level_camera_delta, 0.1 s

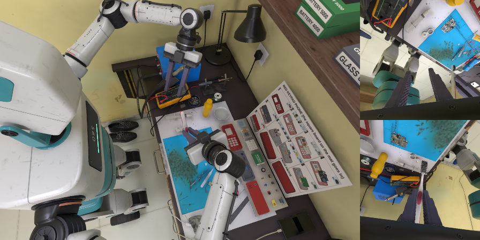R 41 655 276, -36 69 63, -86 0 -50, 14. L -17 614 439, -24 85 -47, 89 0 -45, 45. Base. Camera 898, 1 89 45, 100 -2 0

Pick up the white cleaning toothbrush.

R502480502520522509494 L509517481477473507500 B500500500
